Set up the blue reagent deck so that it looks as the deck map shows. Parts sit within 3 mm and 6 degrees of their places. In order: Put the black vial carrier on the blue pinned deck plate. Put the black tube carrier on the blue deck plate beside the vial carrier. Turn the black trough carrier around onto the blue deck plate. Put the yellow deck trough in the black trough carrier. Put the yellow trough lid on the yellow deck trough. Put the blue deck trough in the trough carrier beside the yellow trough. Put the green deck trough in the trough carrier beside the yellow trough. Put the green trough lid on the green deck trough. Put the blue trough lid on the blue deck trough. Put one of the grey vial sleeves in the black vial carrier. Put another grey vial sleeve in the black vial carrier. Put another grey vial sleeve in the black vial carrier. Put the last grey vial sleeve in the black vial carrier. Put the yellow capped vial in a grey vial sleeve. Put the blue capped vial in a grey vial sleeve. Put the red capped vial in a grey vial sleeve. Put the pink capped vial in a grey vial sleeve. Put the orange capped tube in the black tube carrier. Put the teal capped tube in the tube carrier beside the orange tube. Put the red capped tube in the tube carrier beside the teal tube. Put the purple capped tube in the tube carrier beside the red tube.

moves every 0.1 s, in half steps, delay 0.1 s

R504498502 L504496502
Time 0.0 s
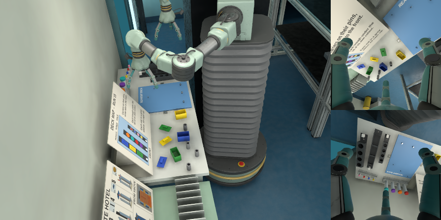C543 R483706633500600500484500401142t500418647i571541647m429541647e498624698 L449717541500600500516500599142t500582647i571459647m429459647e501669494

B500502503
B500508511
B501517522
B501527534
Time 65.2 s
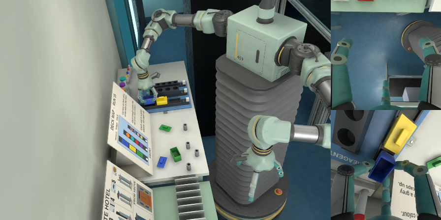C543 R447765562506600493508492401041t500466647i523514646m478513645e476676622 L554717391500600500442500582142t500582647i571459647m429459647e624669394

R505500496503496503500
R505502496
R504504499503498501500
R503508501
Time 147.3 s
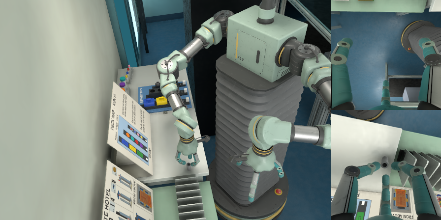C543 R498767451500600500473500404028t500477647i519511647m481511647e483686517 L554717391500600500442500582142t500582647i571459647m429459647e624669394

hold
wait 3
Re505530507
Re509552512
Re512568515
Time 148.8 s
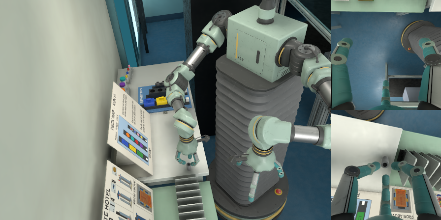C543 R497767451500600500473500404028t500477647i519511647m481511647e490709522 L554717391500600500442500582142t500582647i571459647m429459647e624669394

Re540540493
hold
hold
hold
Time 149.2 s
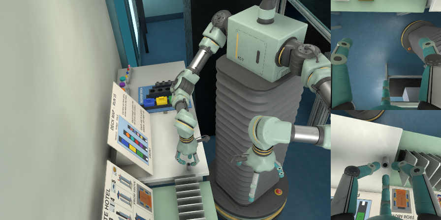C543 R497767451500600500473500404028t500477647i519511647m481511647e497717522 L554717391500600500442500582142t500582647i571459647m429459647e624669394

R498502505
R498510507
R498524507
R500532506
R501532504
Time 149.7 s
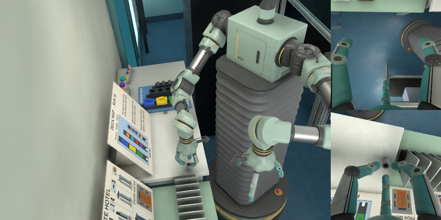C543 R497769452500600500473500404028t500477647i519511647m481511647e497718522 L554717391500600500442500582142t500582647i571459647m429459647e624669394

R501524504
hold
hold
R501498504
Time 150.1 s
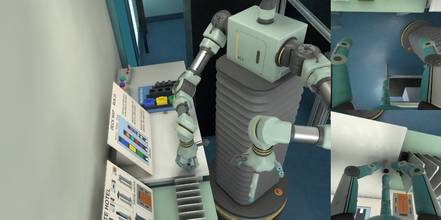C543 R497774452500600500473500404028t500477647i519511647m481511647e499720522 L554717391500600500442500582142t500582647i571459647m429459647e624669394

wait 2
Rt500505500i496498500m505498500
hold
Rt500505500i496497500m505497500
Rt500505500i496497500m505497500
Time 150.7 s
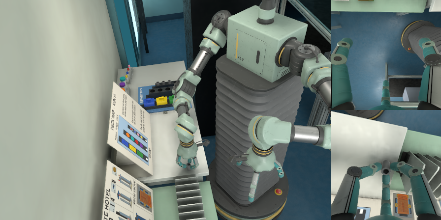C543 R497775452500600500473500404021t500482647i516509647m485509647e499720523 L554717391500600500442500582142t500582647i571459647m429459647e624669394

Rt500505500i496497500m505497500
Rt500502499i498499499m503498499
Rt500504497i493496496m507496496
Rt500506496i491495495m509494494
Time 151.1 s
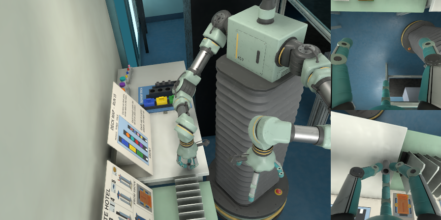C543 R497774452500600500473500404017t500483647i515508647m486508648e499720523 L554717391500600500442500582142t500582647i571459647m429459647e624669394

R501490504m508495495
R500474504i492496496
R497448514498498501500
R491422531500494500500m507495496
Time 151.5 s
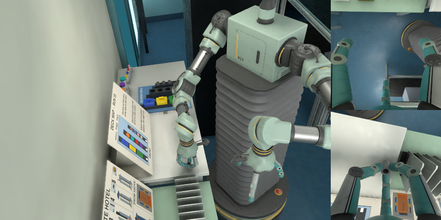C543 R497772452500600500473500404015t500484646i514508646m487508646e498720523 L554717391500600500442500582142t500582647i571459647m429459647e624669394

R483406556500490500500
R475406578500488500500
R469420598500484500500
R466442612502480499500e429472589
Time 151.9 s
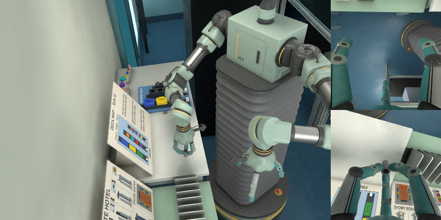C543 R494757461499600499479499402015t500484646i514508646m487508646e489714529 L554717391500600500442500582142t500582647i571459647m429459647e624669394

R463464621502476499500e442486600
R461482627502474499500e454500610
R462494628502472499500e466506616
R462498630502472499500i493495496e475506619
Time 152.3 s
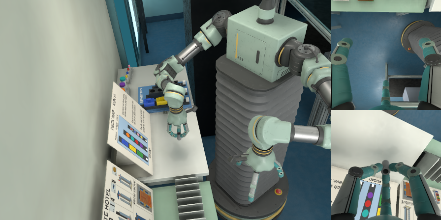C543 R487751482499600499493499400015t500484646i514508646m487508646e477711547 L554717391500600500442500582142t500582647i571459647m429459647e624669394

R464498630502472499500e482506620
R464498630502472499500e490504624
R468500628502472499500e498504623
R471498629500474500500e507502624
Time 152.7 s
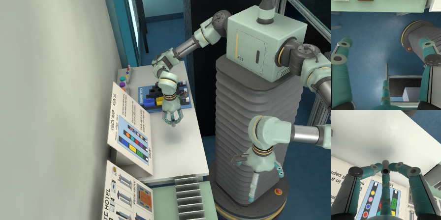C543 R481751505500600499511499401015t500484646i514508646m487508646e474712569 L554717391500600500442500582142t500582647i571459647m429459647e624669394

R472498629500474500500e516500625
R476498632500474500500e525500625
R478498631502476499500e531494625
R480498632502480499500e539490624
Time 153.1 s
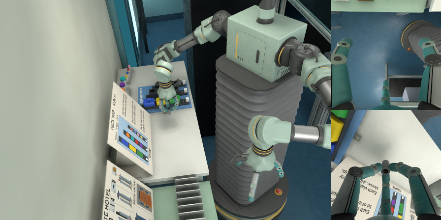C543 R476751527500600499527499404015t500484646i514508646m487508646e476712593 L554717391500600500442500582142t500582647i571459647m429459647e624669394

R485498632502484499500e546484624
R488498631e552478624
R493500631500494500500e558468623
R497500632e566458620
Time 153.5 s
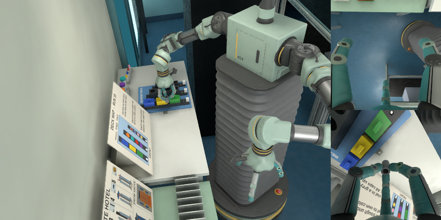C543 R474751551500600499535499406015t500484646i514508646m487508646e484710616 L554717391500600500442500582142t500582647i571459647m429459647e624669394

R503498625e565444612
R508498609e556434596
R510498593e551440577
R512498586e562474562
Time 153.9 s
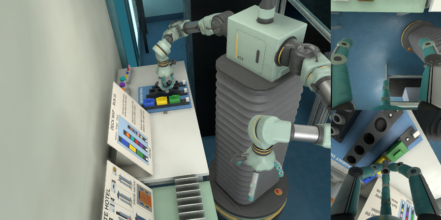C543 R474751572500600499536499407015t500484646i514508646m487508646e496700637 L554717391500600500442500582142t500582647i571459647m429459647e624669394

R517498588e578506553
R521498593i494495496m507495496e591524546
R528500601e602530542
R534498611e618534540
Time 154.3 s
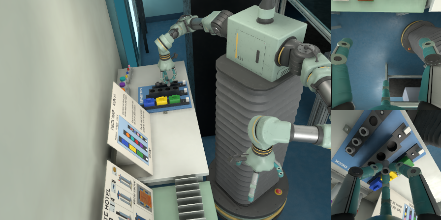C543 R477751587500600499536499407015t500483646i514507646m487507646e510699647 L554717391500600500442500582142t500582647i571459647m429459647e624669393

R539498613503502501500e622532532
R541498602e610526524
R533500575
R523504543
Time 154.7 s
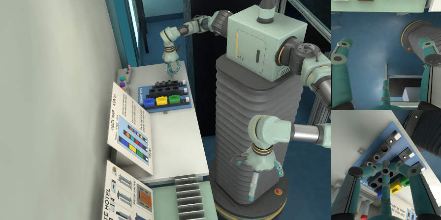C543 R483751606500600499536499407015t500483646i514507646m487507646e532705653 L554717391500600500442500582142t500582647i571459647m429459647e624669393

R510520520
R504544505
R503556501t500507497i494496497m506494496
R503554501e519554471
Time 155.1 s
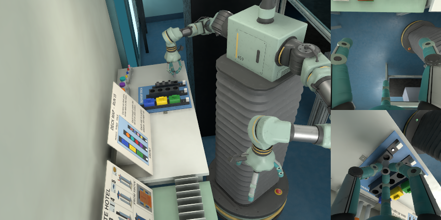C543 R485756609500600500536500407015t500483646i514507646m487507646e539708653 L554717391500600500442500582142t500582647i571459647m429459647e623669393

R503536501
hold
hold
hold
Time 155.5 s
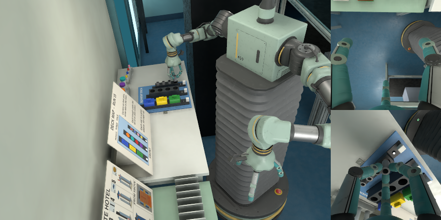C543 R485762609500600500536500407015t500483646i514507646m487507646e542716649 L554717391500600500442500582142t500582647i571459647m429459647e624669393

hold
hold
hold
R503498501
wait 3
R504500499503500501500
R504502494507500502500
R504506494
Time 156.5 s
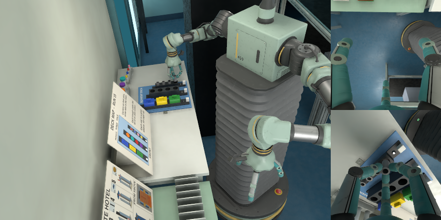C543 R485763609500600500536500407015t500483646i514507646m487507646e542716649 L554717391500600500442500582142t500582647i571459647m429459647e624669393

R501508497
R502510499
R501512502
R503512501
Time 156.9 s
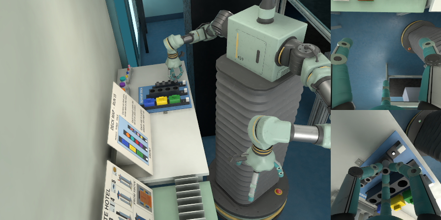C543 R485764608499600503536503407015t500483646i514507646m487507646e541716649 L554717391500600500442500582142t500582647i571459647m429459647e624669393

R503512501
R503512501
R501512502
R503512501
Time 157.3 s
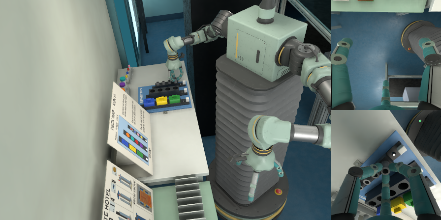C543 R485767608499600503536503407015t500483646i514507646m487507646e542718647 L554717391500600500442500582142t500582647i571459647m429459647e624669393

R503512501
R503512501
R501512502e504516488
R503508501e500512489
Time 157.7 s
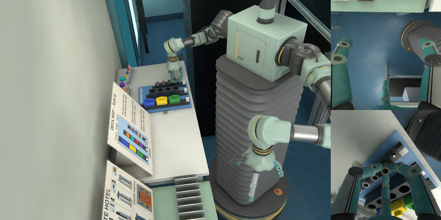C543 R485769608499600503536503407015t500483646i514507646m487507646e544721646 L554717391500600500442500582142t500582647i571459647m429459647e624669393

Re500508494
hold
hold
hold
R503498501t500505498i496497499m504497498
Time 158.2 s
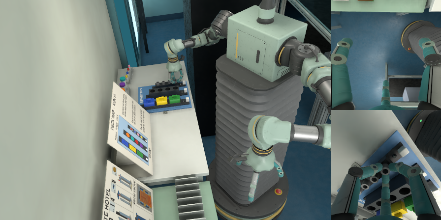C543 R485770608499600503536503407015t500483646i514507646m487507646e544722645 L554717391500600500442500582142t500582647i571459647m429459647e624669393

R503496501t500502499i499499499m501499499
Rt500499500i501500500m499500500
R501492502t500498500i502501500m498501500
R501480502t500497500i503502500m497501500
R500462500m498501500
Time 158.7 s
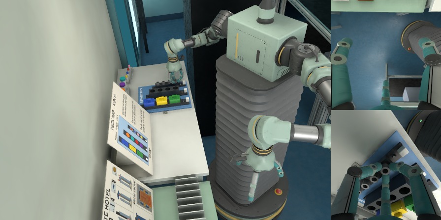C543 R486770608499600503536503407020t500481647i516508646m485508646e544722645 L554717391500600500442500582142t500582647i571459647m429459647e624669393

R498432501m498502500e462438536
R491404499t500499500m498502500e444410545
R474386495i501501500e422394543
R454384488e405390530
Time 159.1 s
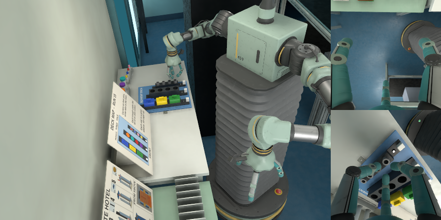C543 R485757608499600503536503407025t500479647i518510646m482510646e539713651 L554717391500600500442500582142t500582647i571459647m429459647e624669393

R433392481e390398510
R415402475e385404495
R400418470e383412479
R392436465
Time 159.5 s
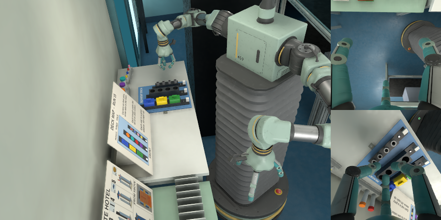C543 R472739605499600503536503407026t500479647i518510646m482510646e522694655 L554717391500600500442500582142t500582647i571459647m429459647e624669393

R385460463500498500500
R380480463
R377492466
R374496469501500502500
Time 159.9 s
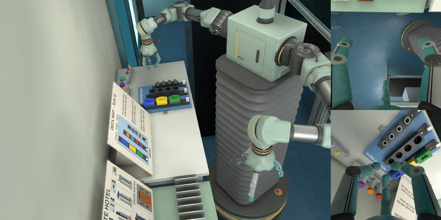C543 R451733598501600503536503407026t500479647i518510646m482510646e502678648 L554717391500600500442500582142t500582647i571459647m429459647e624669393

R372496474e404360406
R369498478
R375508482
R384518487
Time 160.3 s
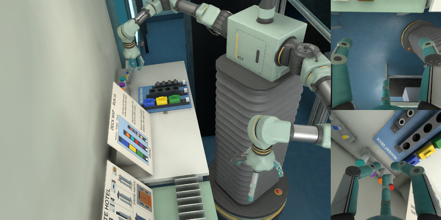C543 R428732593501600504536504407026t500479647i518510646m482510646e485654633 L554717391500600500442500582142t500582647i571459647m429459647e624669394

R408528495e438494402
R437534499e456508425
R469526503
R491512504499500503500
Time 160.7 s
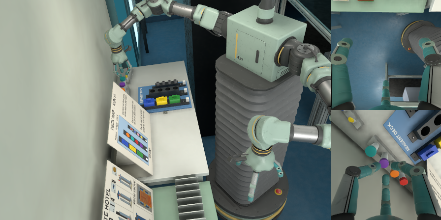C543 R412737592501600504536503407026t500479647i518510646m482510646e473650616 L554717391500600500442500582142t500582647i571459647m429459647e624669394

hold
hold
hold
hold
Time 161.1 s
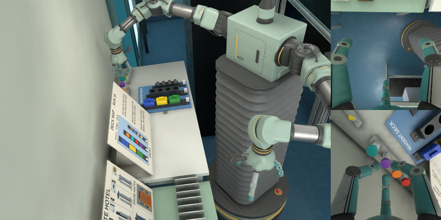C543 R411738592500600503536503407026t500479647i518510646m482510646e472651615 L554717391500600500442500582142t500582647i571459647m429459647e624669394

hold
B498497500
B493488500
B486475499
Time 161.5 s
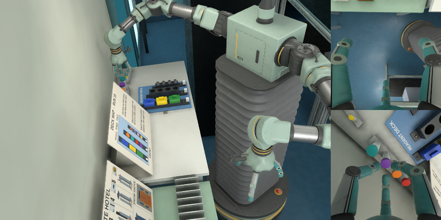C543 R411738592500600503536503407026t500479647i518510646m482510646e472651615 L554717391500600500442500582142t500582647i571459647m429459647e624669394

B479462499
B473452498
B469446498
B467444497
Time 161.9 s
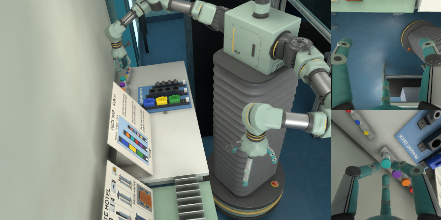C543 R410738611499600503536503407026t500479647i518510646m482510646e471652631 L552717409500600500443500582142t500582647i571459647m429459647e622669409

B469446498
B472451498
B478460499
B485473499
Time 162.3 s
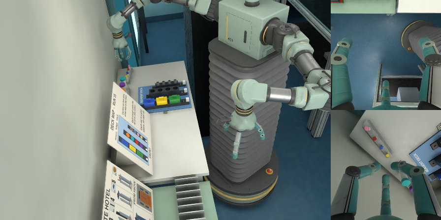C543 R407739638500600503535503406026t500479647i518510646m482510646e469651656 L549716435500600500443500582142t500582647i571459647m429459647e619669434

B493487500
hold
hold
hold
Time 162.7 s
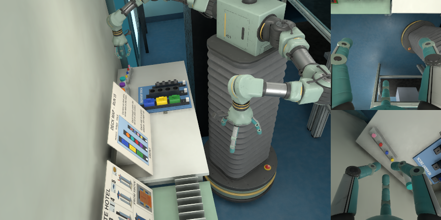C543 R407739642500600503535503406026t500479647i518510646m482510646e468651664 L548717440500600500443500582142t500582647i571459647m429459647e618669442

R505498507
hold
hold
hold
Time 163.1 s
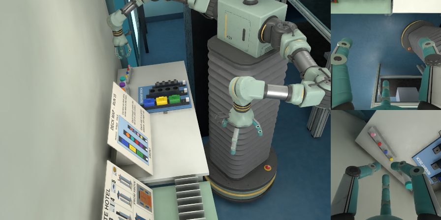C543 R407738642500600503535503406026t500479647i518510646m482510646e468651664 L548717440500600500443500582142t500582647i571459647m429459647e618669442

hold
hold
hold
hold
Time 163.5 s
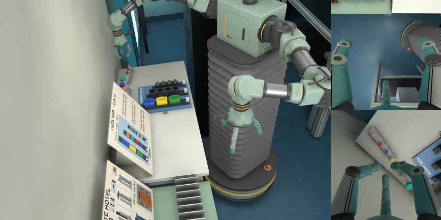C543 R407739642500600503535503406026t500479647i518510646m482510646e468651664 L548717440500600500443500582142t500582647i571459647m429459647e618669442

R512496491
R522498479
R539498452497500499500
R554498431496500500500
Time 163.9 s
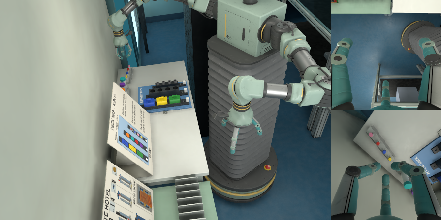C543 R409739640500600503535503406026t500479647i518510646m482510646e468651664 L548717440500600500443500582142t500582647i571459647m429459647e618669442

R566506416
R566514416496500500500
R554526431
R538530455e487490468
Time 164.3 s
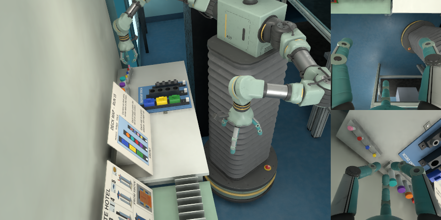C543 R419741625500600501535501406026t500479647i518510646m482510646e469648664 L548717440500600500443500582142t500582647i571459647m429459647e618669442

R521522477e489492472
Re493494481
hold
hold
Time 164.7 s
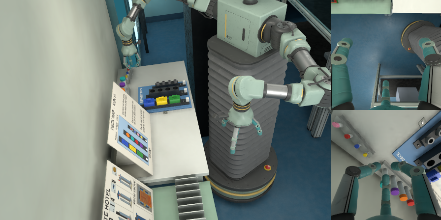C543 R423744621500600500535500406026t500479647i518510646m482510646e467646660 L548717440500600500443500582142t500582647i571459647m429459647e618669442

hold
hold
B497502500
B487507500
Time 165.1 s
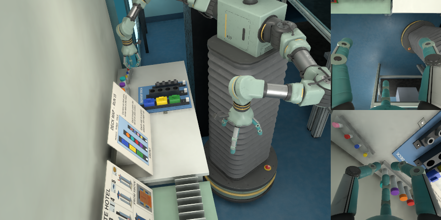C543 R423744621500600500535500406026t500479647i518510646m482510646e467646660 L548717440500600500443500582142t500582647i571459647m429459647e618669442

B473515500
B461523500
R520486503499500503500 B452529500
B448531500
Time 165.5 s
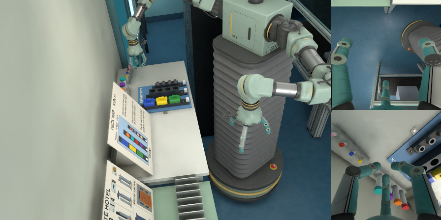C543 R434745622501600500535500406026t500479647i518510646m482510646e478646662 L560717441501600500443500582142t500582647i571459647m429459647e629669443

R508494499 B448530500
B455527500
B466521500
B480512500
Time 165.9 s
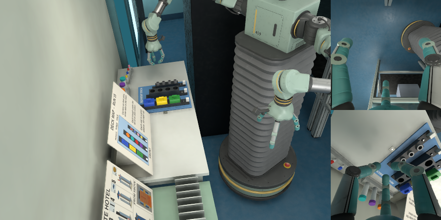C543 R460743624499600500535500406026t500479647i518510646m482510646e501646663 L586717442499600500443499582142t500582647i571459647m429459647e652669444

hold
hold
hold
hold
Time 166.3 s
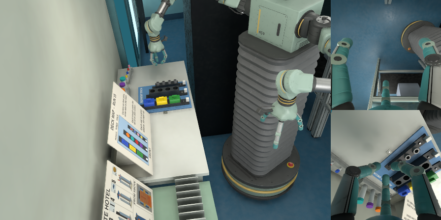C543 R462745624500600500535500406026t500479647i518510646m482510646e506647663 L587717443500600500443500582142t500582647i571459647m429459647e657669444

hold
hold
hold
hold
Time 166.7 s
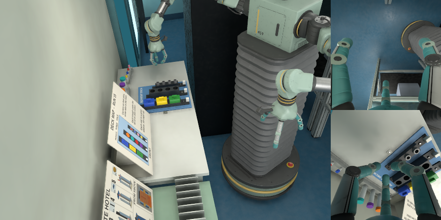C543 R463744624500600500535500406026t500479647i518510646m482510646e507646664 L588717443500600500443500582142t500582647i571459647m429459647e658669445

hold
hold
hold
hold
